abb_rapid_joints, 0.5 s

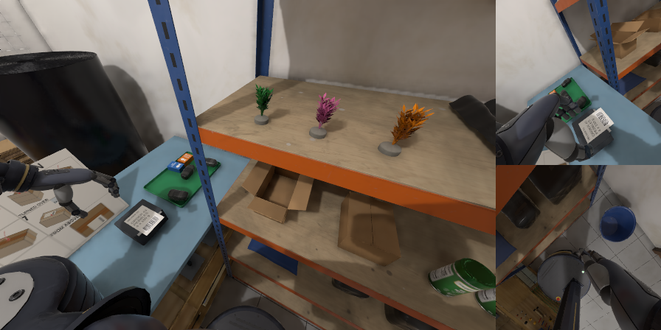R joints 55 124 -124 123 117 -31 51, 90 -381 811, 3 88 -47, 6 -47 -88, 30, tips 56 104 74, 27 144 97, 4 153 102, -18 145 97, -40 122 85. L joints 78 131 -82 119 125 -58 -35, 259 494 1014, -5 -17 -98, -96 29 0, 63, tips 15 -7 125, 21 -86 125, 4 -85 126, -13 -86 122, -27 -87 109. Torso joints 684. Base. Head 17 43. Camera 129 25 1401, 70 22 -68, 30 -96 0
T_ROB_R: MoveAbsJ [55.4,123.6,-124.0,123.5,116.7,-30.6,51.5], vmax, fine, tool0;
T_ROB_R: g_MoveTo 29.8;
T_ROB_R: Set_thumb [55.7,103.7,74.2];
T_ROB_R: Set_index [26.9,143.5,96.6];
T_ROB_R: Set_middle [4.1,153.4,101.9];
T_ROB_R: Set_ring [-17.9,144.6,97.5];
T_ROB_R: Set_little [-40.0,122.4,84.9];
T_ROB_L: MoveAbsJ [77.6,130.5,-82.1,118.6,125.0,-58.0,-34.6], vmax, fine, tool0;
T_ROB_L: g_MoveTo 63.2;
T_ROB_L: Set_thumb [15.0,-7.1,124.5];
T_ROB_L: Set_index [21.0,-85.5,125.5];
T_ROB_L: Set_middle [4.1,-85.1,125.6];
T_ROB_L: Set_ring [-12.7,-85.9,121.8];
T_ROB_L: Set_little [-27.2,-86.6,109.0];
Set_torso [684.1];
Set_base [0.0,0.0,0.0];
Set_head [17.2,42.9];

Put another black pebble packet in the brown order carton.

T_ROB_R: g_MoveTo 29.3;
T_ROB_R: Set_thumb [55.6,103.8,74.7];
T_ROB_R: Set_middle [4.1,153.0,102.3];
T_ROB_R: Set_little [-39.7,122.4,85.3];
T_ROB_L: MoveAbsJ [68.9,112.4,-73.4,113.4,113.5,-49.3,-12.7], vmax, fine, tool0;
T_ROB_L: g_MoveTo 59.9;
T_ROB_L: Set_thumb [15.0,-8.7,124.5];
T_ROB_L: Set_index [21.0,-85.0,125.5];
T_ROB_L: Set_middle [4.1,-83.8,125.6];
T_ROB_L: Set_ring [-12.7,-85.2,121.8];
T_ROB_L: Set_little [-27.2,-86.6,108.9];
Set_base [0.3,0.0,0.0];
Set_head [17.1,42.9];
